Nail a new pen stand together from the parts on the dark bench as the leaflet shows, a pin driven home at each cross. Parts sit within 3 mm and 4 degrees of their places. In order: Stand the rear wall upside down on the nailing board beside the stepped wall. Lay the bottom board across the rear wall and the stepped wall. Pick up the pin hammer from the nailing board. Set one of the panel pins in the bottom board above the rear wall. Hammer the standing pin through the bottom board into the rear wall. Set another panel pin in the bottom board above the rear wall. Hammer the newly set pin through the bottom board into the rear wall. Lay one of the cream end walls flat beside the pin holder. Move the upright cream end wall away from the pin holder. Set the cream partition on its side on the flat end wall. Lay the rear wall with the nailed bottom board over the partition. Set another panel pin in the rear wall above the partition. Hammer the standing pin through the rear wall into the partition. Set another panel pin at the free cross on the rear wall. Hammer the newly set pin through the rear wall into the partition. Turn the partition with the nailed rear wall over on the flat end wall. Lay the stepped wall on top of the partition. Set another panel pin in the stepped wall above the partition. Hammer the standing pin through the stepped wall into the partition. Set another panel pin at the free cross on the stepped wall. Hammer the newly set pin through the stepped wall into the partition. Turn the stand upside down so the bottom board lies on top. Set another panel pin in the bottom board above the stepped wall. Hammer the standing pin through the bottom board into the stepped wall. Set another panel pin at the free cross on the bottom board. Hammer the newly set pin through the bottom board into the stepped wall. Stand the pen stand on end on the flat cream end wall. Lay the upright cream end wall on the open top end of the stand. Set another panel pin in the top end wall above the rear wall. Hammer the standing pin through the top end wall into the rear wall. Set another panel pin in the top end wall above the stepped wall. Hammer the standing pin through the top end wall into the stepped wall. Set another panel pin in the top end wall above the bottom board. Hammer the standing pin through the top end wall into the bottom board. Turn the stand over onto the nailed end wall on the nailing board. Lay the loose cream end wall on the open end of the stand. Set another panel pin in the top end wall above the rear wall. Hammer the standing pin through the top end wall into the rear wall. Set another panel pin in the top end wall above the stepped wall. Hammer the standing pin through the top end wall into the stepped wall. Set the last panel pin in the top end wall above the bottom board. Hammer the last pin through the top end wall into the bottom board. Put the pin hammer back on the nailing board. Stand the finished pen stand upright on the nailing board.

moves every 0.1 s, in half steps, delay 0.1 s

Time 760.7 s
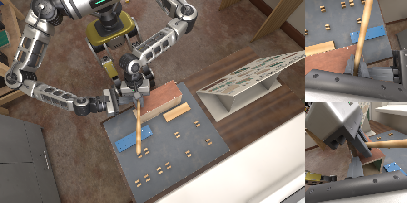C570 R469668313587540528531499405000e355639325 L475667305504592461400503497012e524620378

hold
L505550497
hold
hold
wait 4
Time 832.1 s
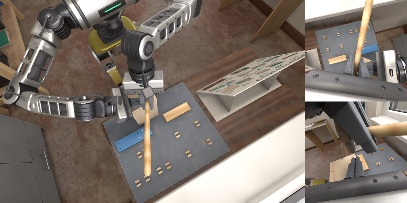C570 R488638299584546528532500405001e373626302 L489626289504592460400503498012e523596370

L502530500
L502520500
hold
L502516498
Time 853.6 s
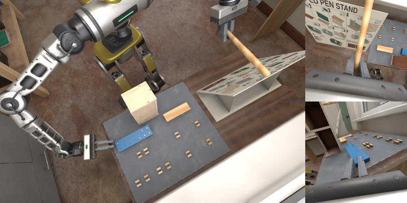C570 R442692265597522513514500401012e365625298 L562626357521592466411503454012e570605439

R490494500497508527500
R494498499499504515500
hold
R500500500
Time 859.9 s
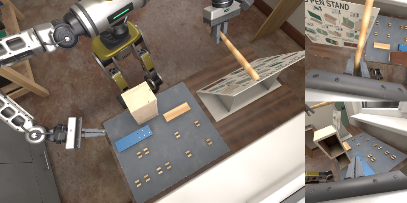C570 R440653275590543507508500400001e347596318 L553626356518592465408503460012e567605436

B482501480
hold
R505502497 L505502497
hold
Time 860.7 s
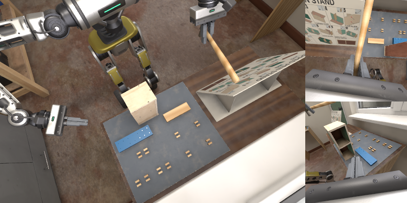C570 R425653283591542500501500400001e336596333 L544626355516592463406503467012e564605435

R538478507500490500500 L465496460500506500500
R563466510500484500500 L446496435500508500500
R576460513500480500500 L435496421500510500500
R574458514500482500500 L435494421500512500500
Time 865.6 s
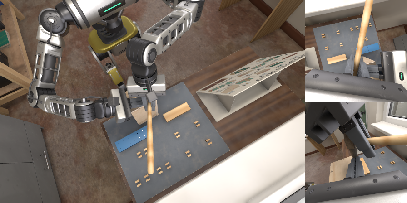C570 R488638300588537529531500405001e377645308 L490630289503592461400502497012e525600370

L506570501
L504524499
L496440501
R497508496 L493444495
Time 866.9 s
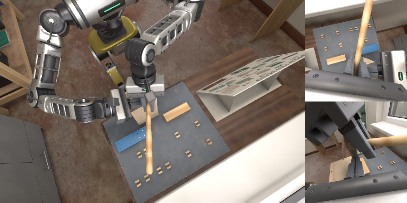C570 R488638300588537529532500405001e377645308 L489632289503592461400502497012e525600370

hold
L500486500
L498464500
L498448500500502500500
L498450500
L500470500
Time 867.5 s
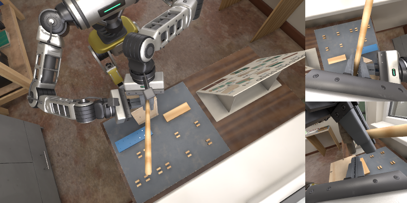C570 R488638300588537529532500405001e377645308 L489626290503592461400503498012e523596370

hold
hold
L506570499
L508618498
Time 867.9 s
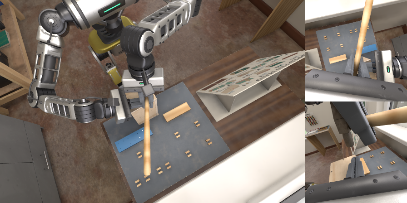C570 R488638300588537529532500405001e377645308 L489622290503592461400503498012e522594370

L502530500
L494440501
L498494492
L506578499
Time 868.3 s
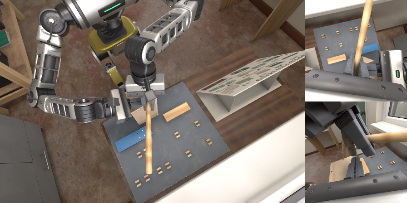C570 R488638300588537529531500405001e377645308 L489628289503592461400503498012e524597370

L504526499
L496442501
L499494494
L506576501
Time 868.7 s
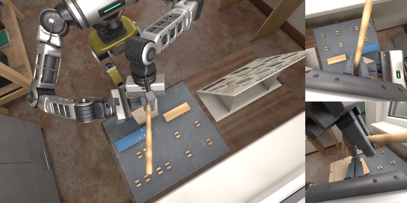C570 R488638300588537529531500405001e377645308 L489628289503592461400503498012e524597370

L504526499
L494432501
L493438495
L498492502
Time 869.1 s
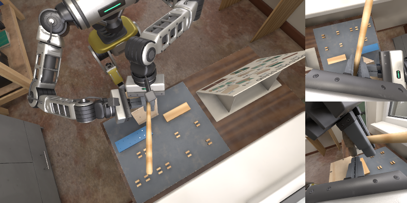C570 R488638300588537529531500405001e377645308 L489628289503592461400503498012e524597370

L504542499
L504544497
L502534500
L500522500
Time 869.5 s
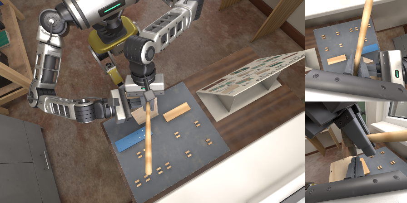C570 R488638300588537529532500405001e377645308 L489631289503592461400503498012e525598370

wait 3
L500510500
hold
hold
L500488500
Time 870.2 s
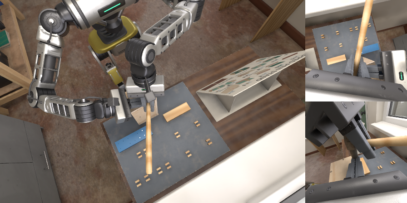C570 R488638300588537529532500405001e377645308 L489632290503592461400503498012e525599370

L498466500
L498448500
L498452500
L500472500
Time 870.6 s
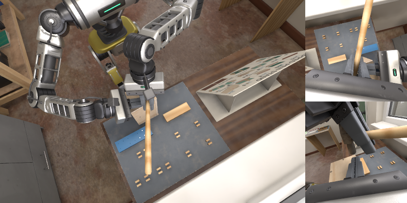C570 R488638300588537529532500405001e377645308 L489627290503592461400503498012e524596370

L500490500
hold
hold
R500500500500500500500
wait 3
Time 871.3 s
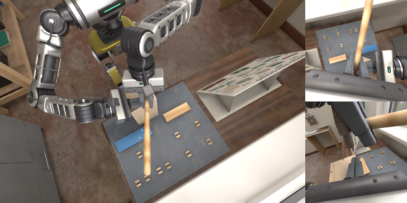C570 R488638300588537529532500405001e377645308 L489623290503592461400503498012e523594370

R500500500500500500512 L500498500
hold
hold
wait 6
R500500500500500502500
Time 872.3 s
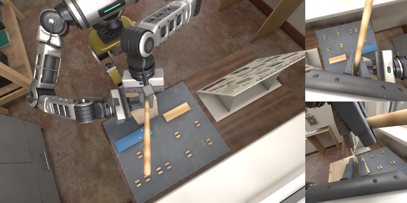C570 R488638300588537529532500405013e377645308 L489623290503592461400503498012e523594370

R495498497499500504500
R482498493498500509500
R474498493498500509487
R473500495
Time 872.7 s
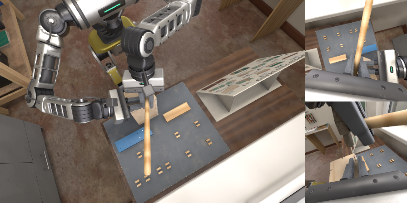C570 R486638299586541529531500405013e377644307 L489623290503592461400503498012e523594370

R479504496
R489512498
R498514500
hold
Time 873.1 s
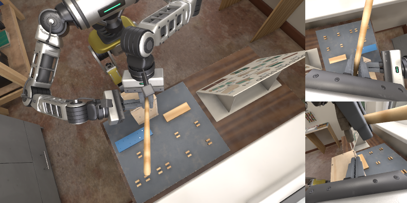C570 R482638298586541529532500405000e373643308 L489623290503592461400503498012e523594370

R500514500
R500514498499500504500
hold
hold
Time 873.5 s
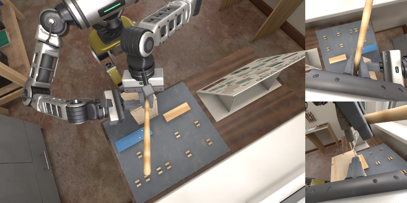C570 R482638298587541528532499405000e373643308 L489623290503592461400503498012e523594370

hold
R500506500
R498498500501500504540
R493490504500500502540
R486482509500498502540
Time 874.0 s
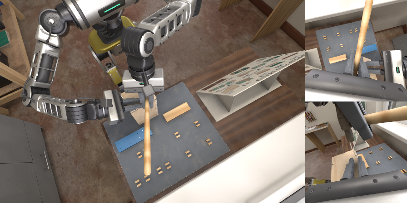C570 R482638298586542529532500405027e373643308 L489623290503592461400503498012e523594370

R480484520499486504540
R481490528496474509540
R489496527496472509526
R497502523497476507500
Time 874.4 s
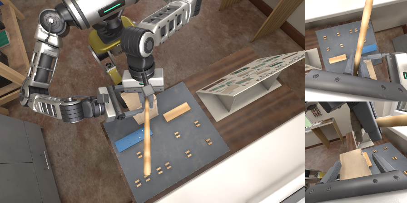C570 R478635303580546538543500410105e373641307 L489623290503592461400503498012e523594370

R498504513499486504500
R501504504
R504512501
R507524505
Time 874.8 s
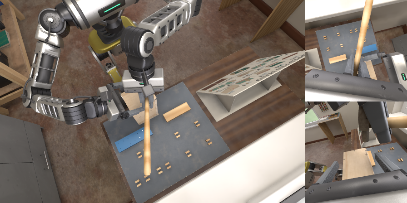C570 R478636305575549544550500414106e376640306 L489623290503592461400503498012e523594370

R507528505
R505526505
R503516504
hold
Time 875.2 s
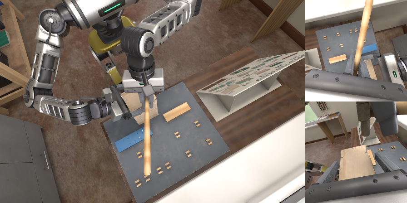C570 R479642306575549544550500414106e376642307 L489623290503592461400503498012e523594370

hold
R500500500500500500491
hold
hold
hold
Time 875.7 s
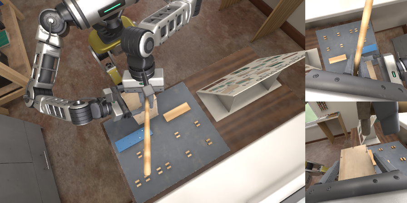C570 R479642306575548544550500414097e376643307 L489623290503592461400503498012e523594370

hold
hold
R500500500500500500497
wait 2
R500500500500500500496
R500500500500500500491
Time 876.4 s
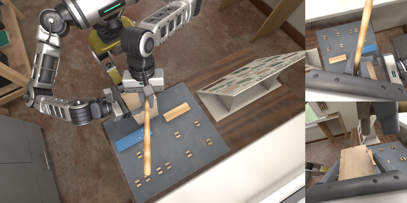C570 R479642306575548544550500414090e376643307 L489623290503592461400503498012e523594370

hold
hold
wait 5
R500500500500500500513
hold
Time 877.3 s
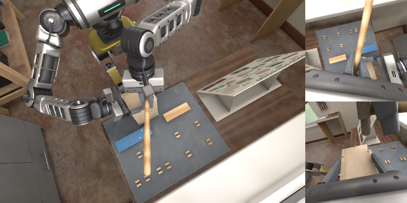C570 R479642306575548544550500414087e376643307 L489623290503592461400503498012e523594370

hold
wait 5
R491500496
R482500491
R479500488
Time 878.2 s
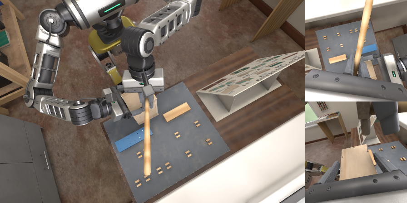C570 R479642306575548544551500414100e376643307 L489623290503592461400503498012e523594370

R483500489
R491500494
R496500499
hold
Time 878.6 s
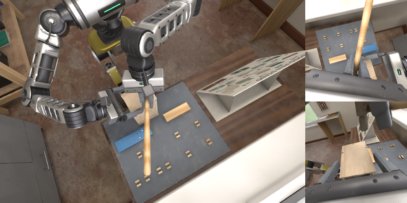C570 R475642303576548544550500414100e373642308 L489623290503592461400503498012e523594370

hold
R500500500500498500491
hold
hold
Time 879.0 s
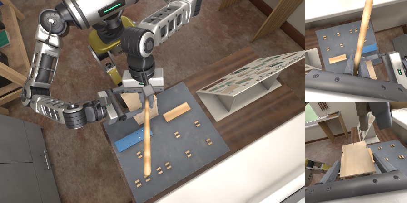C570 R475642303575548545551500414091e373642308 L489623290503592461400503498012e523594370

hold
R500498502500502500488
hold
hold
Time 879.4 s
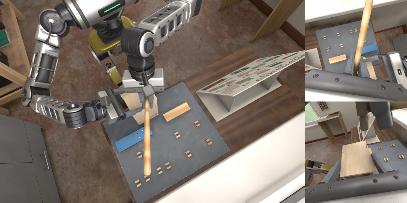C570 R475642304575549544551500414086e373642307 L489623290503592461400503498012e523594370

hold
R500500500
R500502500
R500504500
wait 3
R500506500 L504568499
L508614498
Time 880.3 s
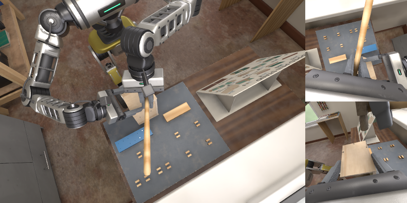C570 R475642304576548544551500414086e373642308 L489623290503592461400503498012e523594370

L504528499500500500500
L494438499
L497492495
L504578501
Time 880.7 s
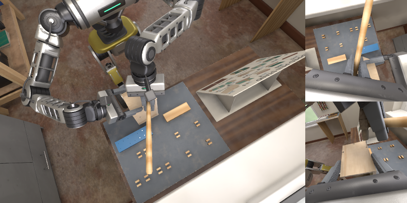C570 R475642304576548544550500414086e373642308 L489628289504592461400503498012e524597370

L506520499
L494430499
L497494495
L505592503
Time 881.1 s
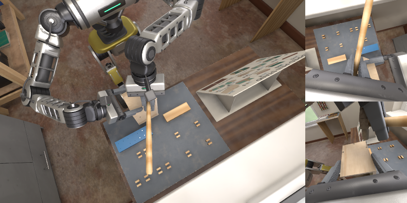C570 R475642303576548544550500414086e373642308 L489627289504592461400503498012e524596370

L506526501
L494424499
L496492493
L506600501
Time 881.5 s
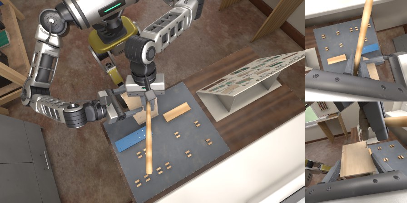C570 R475642303576548544550500414086e373642308 L489627289504592461400503498012e524596370

L508534500
L494408501
L489394494
L493446504
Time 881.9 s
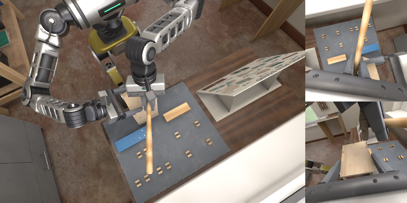C570 R475642303576548544550500414086e373642308 L489626289504592461400503498012e524595370

hold
L502498498
hold
hold
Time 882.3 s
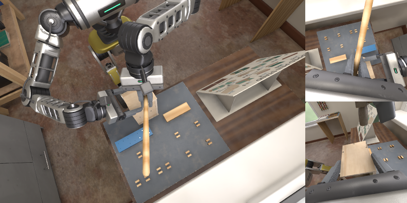C570 R475642304576548544550499414086e373642308 L488620290504592460400503498012e522592370

L500492500
L498486498
hold
L500514500
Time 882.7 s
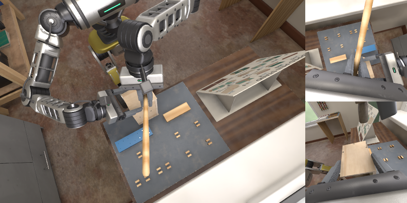C570 R475642304576548544550499414086e373642308 L488618290503592460400503498012e521591370

L510604498
L514668499
L504544499500500500500
R500504500500498502500 L492412502
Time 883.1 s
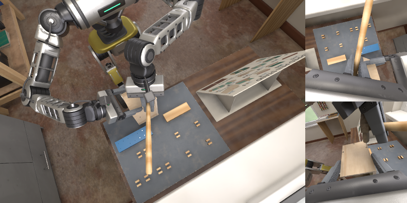C570 R475642304576548544550500414086e373642308 L490634289503591460400503498012e526600370

L496486493
L507608503
L506536499
L494412499
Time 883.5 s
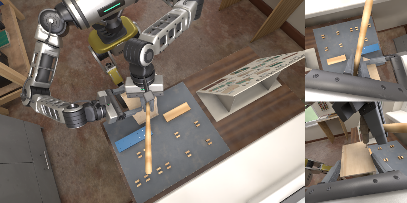C570 R475642304576548544551499414086e373642308 L489634289504591459400503498012e526600371

L496486493
L507608503e527564503
L508538500
L494394501
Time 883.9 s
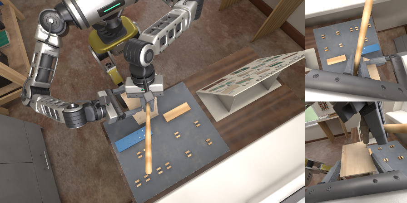C570 R475642304576548544551499414087e373642308 L489635289504591459400503498012e526600370

L489380494
L491440504
L500492500
hold
